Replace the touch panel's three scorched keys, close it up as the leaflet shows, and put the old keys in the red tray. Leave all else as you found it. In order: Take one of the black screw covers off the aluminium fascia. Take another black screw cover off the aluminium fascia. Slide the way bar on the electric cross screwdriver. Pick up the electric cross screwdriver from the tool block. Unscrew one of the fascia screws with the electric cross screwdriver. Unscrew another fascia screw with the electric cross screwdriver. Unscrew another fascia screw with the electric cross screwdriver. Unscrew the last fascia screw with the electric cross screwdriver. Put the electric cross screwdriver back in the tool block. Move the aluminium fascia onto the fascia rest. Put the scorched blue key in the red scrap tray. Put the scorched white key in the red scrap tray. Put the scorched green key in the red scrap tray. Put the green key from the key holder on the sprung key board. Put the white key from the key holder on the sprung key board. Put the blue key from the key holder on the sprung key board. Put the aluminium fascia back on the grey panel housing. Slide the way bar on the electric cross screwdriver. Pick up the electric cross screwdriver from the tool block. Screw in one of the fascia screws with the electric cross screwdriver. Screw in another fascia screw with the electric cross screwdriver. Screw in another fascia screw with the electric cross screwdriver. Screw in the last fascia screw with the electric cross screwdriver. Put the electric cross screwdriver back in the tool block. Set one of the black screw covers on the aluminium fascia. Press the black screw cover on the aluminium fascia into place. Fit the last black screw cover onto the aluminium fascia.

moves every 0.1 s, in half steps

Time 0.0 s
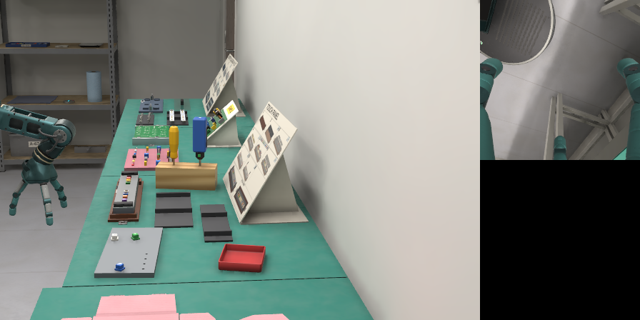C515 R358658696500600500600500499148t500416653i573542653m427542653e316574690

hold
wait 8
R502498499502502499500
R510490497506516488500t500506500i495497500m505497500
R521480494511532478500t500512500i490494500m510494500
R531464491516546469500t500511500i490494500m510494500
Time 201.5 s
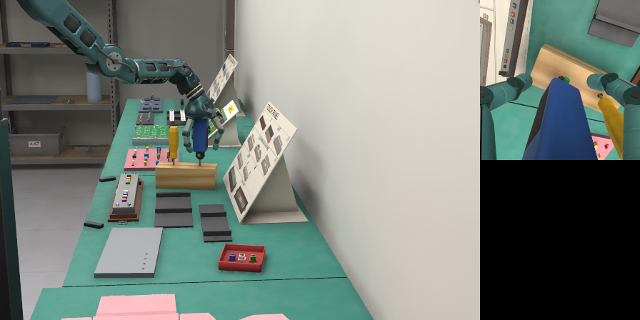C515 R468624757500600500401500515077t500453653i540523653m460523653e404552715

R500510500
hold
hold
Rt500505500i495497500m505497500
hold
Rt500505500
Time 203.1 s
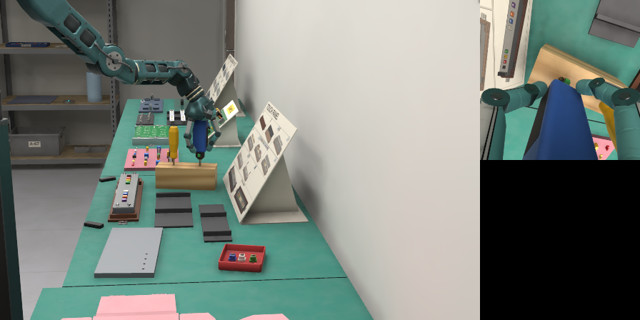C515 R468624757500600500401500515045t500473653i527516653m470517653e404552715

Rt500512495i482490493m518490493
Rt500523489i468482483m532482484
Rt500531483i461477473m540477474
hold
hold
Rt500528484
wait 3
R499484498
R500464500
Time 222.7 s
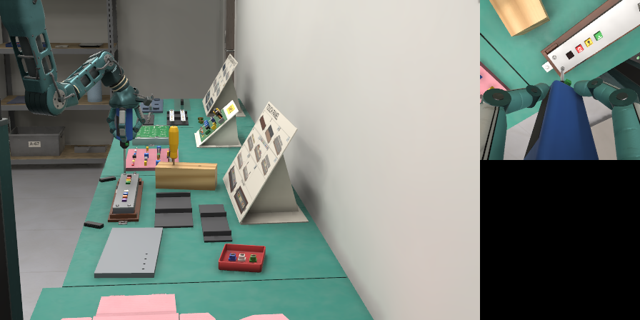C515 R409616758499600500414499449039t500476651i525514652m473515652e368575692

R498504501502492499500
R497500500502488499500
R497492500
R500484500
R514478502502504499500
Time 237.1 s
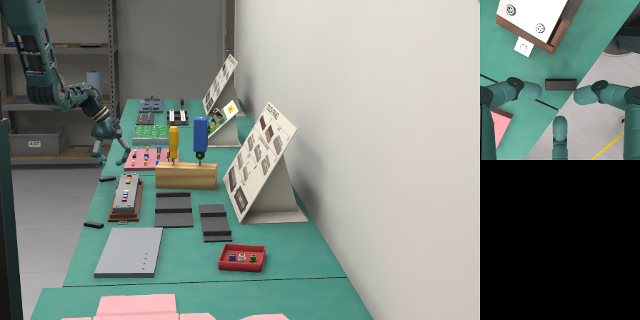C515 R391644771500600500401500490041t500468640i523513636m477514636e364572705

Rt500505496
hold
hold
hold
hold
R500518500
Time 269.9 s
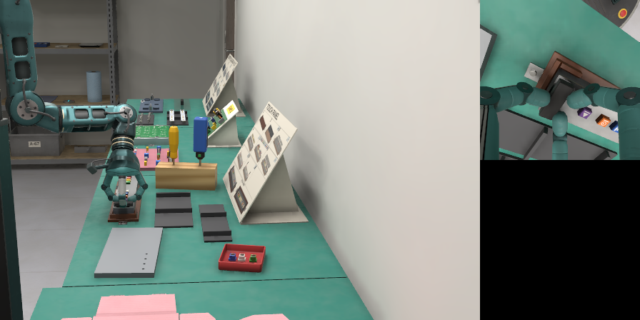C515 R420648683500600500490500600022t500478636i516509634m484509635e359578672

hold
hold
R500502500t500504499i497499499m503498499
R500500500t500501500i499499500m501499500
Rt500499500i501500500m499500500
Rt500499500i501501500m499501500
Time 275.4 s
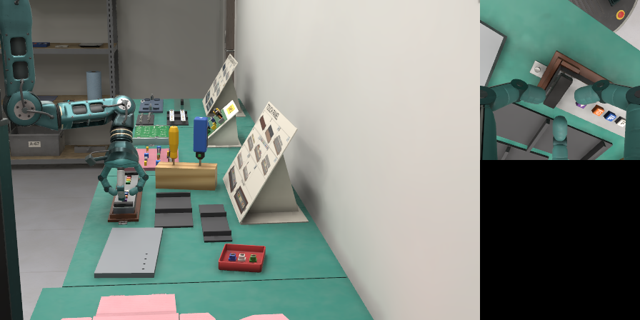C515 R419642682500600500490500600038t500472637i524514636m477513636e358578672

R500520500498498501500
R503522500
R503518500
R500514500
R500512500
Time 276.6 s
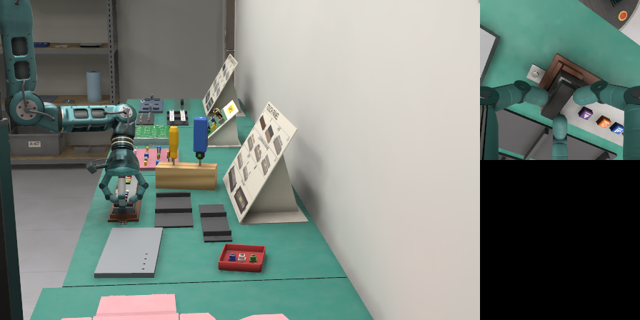C515 R420648682500600500489500599030t500478636i521512636m480512637e359578672

Rt500498499i499500499m501499498
Rt500498497i499499496m502499496
Rt500501496i497498495m504498495
Rt500505498i494496496m507496496
Ri494497498
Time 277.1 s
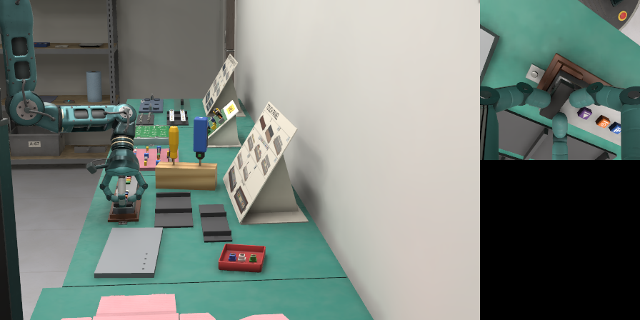C515 R420648682500600500489500599024t500479634i518510635m483510635e359578672

Rm506497498
Rt500504499
hold
R500498497
R500492497
R500490497
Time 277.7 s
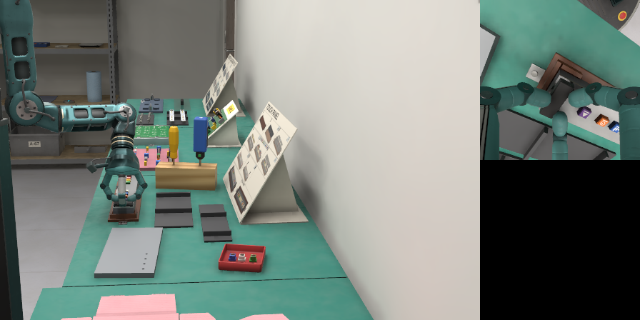C515 R420647682500600500489500599024t500479635i517510636m483510636e359578672

Rt500506498i494496496m507496496
hold
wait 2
R500500497
R500504497
R500506497
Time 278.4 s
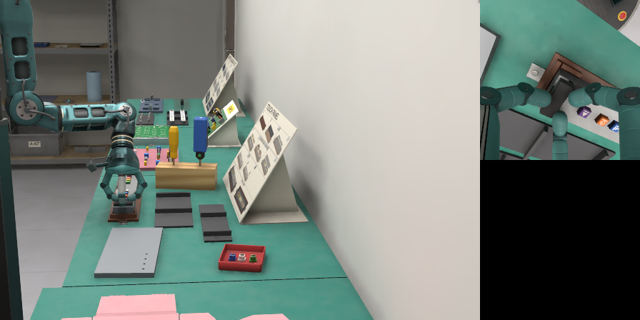C515 R420647682500600499489501599023t500479636i517510636m484510636e359578672

R500506497
R500504497
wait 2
R500504497t500503499i497498498m503498498
Rt500500501i499500500m501500500
Rt500499500i501501500m499500500
Rt500498500i502501500m498501500
Rt500497500i503502500m497502500
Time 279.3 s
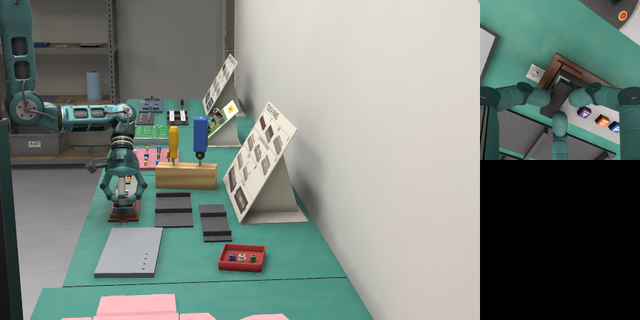C515 R420648682500600499489501599025t500478636i518510636m483510636e359578672

Rt500497500i503502500m497502500
Rt500495500i506504500m493504500
Ri506504501m492504501
hold
Ri501501500m499501500
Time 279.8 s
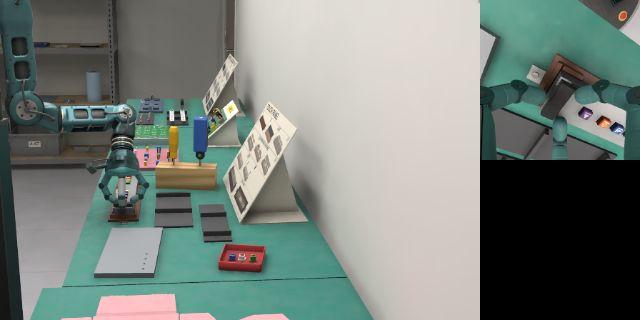C515 R420648682500600499490500599040t500472636i525514636m475514636e359578672

hold
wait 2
R502482499t500495502i504503502m495503502
R503462498t500491508i509505510m491505510
R506448495t500485516i513507516m486508516
R510446490t500483513i512507511m486508512
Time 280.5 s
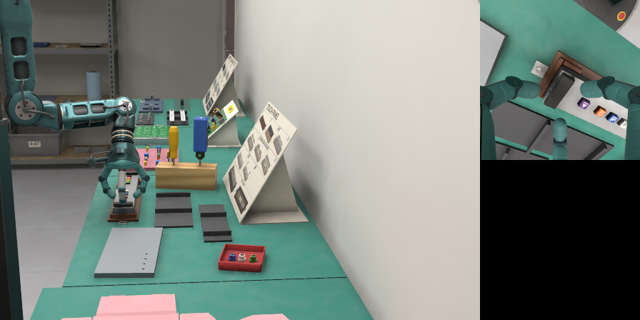C515 R420642681500600500489500599061t500462645i534519646m466520646e359578672

R514446486t500482507i515509506m485508506
R518448484t500484502i516509502m485508502
R523448481t500484500i517510502m484509501
R525448477500500500500t500481499i516509500m484509500
R529450475t500481500i516509500m484509500
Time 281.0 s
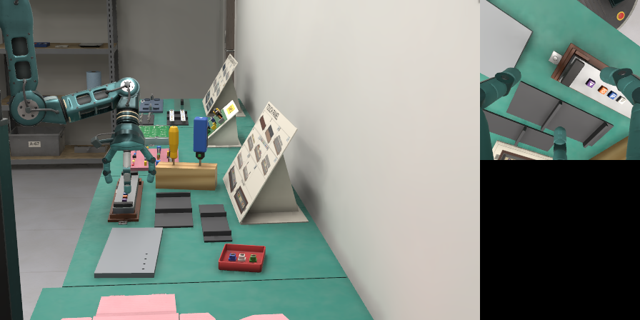C515 R425628677500600500489500599115t500435653i557533653m443533653e361578673

R530450474t500481500i516509500m484509500
R529456475t500489500
R524466479t500494500
R514480486m499500500
hold
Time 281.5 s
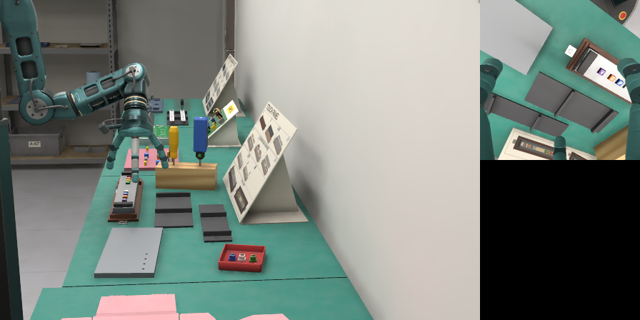C515 R431618671500600500489500599148t500415653i573542653m427542653e367578674

hold
hold
hold
hold
hold
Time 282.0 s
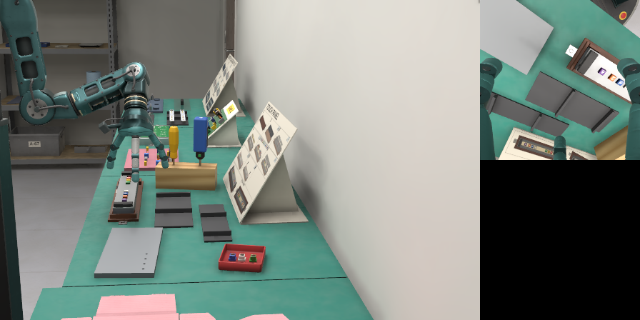C515 R431618671500600500489500599148t500415653i573542653m427542653e368578674

hold
hold
hold
hold
hold
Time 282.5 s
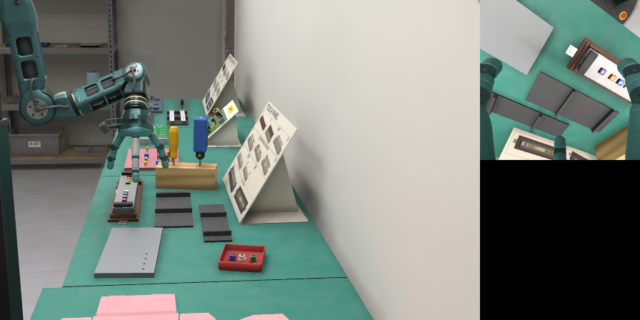C515 R431618671500600500489500599148t500415653i573542653m427542653e368578674

done
